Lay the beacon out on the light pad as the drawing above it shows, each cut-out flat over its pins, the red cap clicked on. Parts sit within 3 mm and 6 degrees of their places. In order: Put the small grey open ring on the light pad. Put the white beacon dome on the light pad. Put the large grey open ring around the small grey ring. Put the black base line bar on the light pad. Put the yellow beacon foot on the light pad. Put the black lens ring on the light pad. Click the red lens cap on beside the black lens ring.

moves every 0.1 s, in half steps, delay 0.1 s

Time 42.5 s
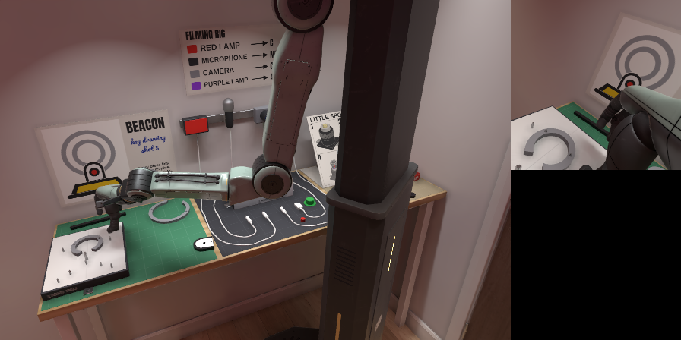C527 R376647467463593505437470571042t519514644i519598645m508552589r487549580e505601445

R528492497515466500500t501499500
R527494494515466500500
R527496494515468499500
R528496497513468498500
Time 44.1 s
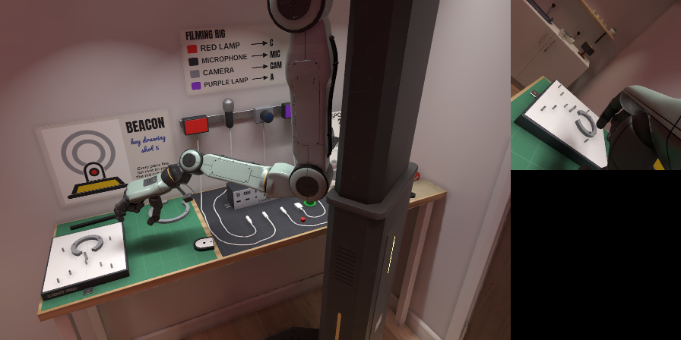C527 R402645463462592507411465470042t520514644i519598645m508552589r487549580e529602441

R534508498513464494500
R534510498513466494500
R536510499513466494500
R539510498513466494500
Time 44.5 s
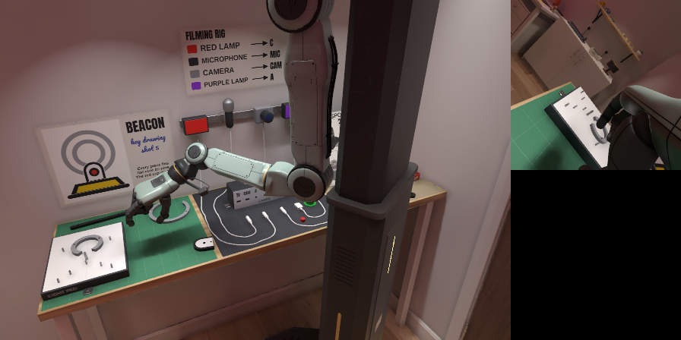C527 R410647462463593506422472444042t520514644i519598645m508552589r487549580e529602440

R538512500511466493500
R538512500511464493500
R538514500511464493500
R538516500511466493500
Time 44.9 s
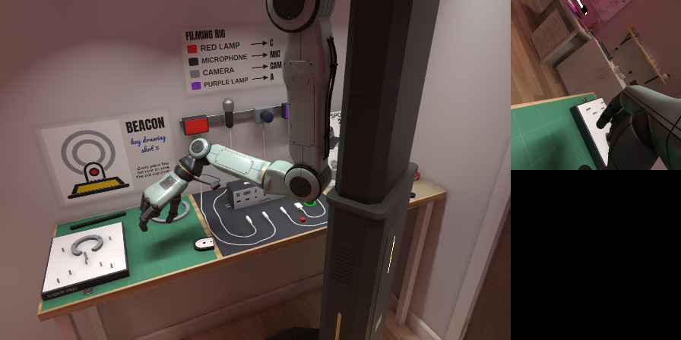C527 R418649461464593505439481423042t520514644i519598645m508552589r487549580e527602441

R540516500509464492500
R541516503508464494500
R543518503508464494500
R543518503508464494500
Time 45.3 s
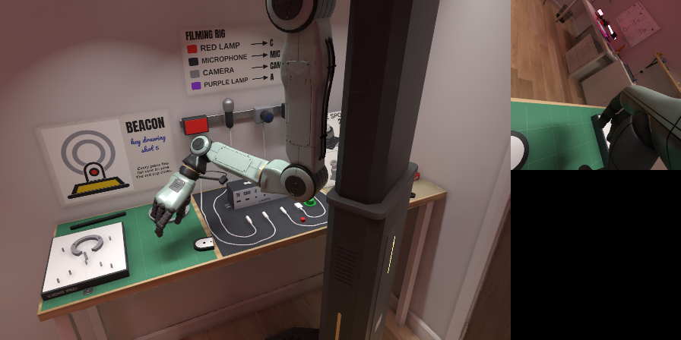C527 R427652461465594502462488408042t520514644i519598645m508552589r487549580e525602442

R542520505508464494500
R544522506508464494500
R544524506508464496500
R544526506508464496500
